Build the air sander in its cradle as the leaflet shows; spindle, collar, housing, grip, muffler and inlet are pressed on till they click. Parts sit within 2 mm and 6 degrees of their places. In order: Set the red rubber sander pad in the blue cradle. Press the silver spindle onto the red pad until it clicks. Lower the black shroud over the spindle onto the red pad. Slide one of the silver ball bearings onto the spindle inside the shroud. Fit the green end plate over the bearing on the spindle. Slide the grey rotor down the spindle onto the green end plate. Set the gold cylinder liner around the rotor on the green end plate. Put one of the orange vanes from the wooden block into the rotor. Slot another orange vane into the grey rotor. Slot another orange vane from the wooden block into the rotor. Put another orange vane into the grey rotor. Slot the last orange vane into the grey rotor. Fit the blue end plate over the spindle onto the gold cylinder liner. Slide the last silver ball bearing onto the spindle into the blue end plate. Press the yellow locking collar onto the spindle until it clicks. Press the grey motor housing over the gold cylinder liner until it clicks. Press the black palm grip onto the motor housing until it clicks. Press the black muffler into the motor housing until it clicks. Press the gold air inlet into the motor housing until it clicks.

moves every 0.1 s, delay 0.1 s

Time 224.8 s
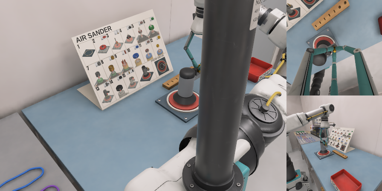C539 R556640470503600498595497468008t500491699i509506699m490505699e621596420

R500505498
R500505498
R500506498
hold
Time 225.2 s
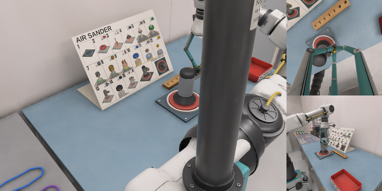C539 R556641470503600498595497468008t500491699i510506699m491506699e621596420

hold
hold
R499498498
R499493498t500504499i491494497
R499492498
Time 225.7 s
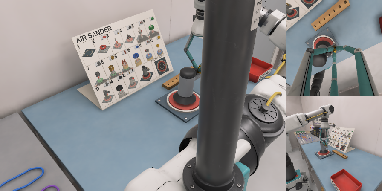C539 R556641470503600498595497468008t500491699i510506699m491505699e621596420

hold
Rt500506498i490495497m510497497
hold
hold
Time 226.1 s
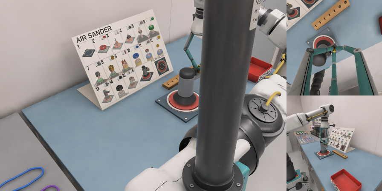C539 R556640469503600498595497468008t500491699i509505699m490505699e621596420

hold
R500498499t500503499i495498498m505498498
R500500499t500499500i500500499m500500499
Ri501500500m499500500
Rt500498500i501501500m499501500
R500499498t500498500i502501500m498501500
Rt500497500
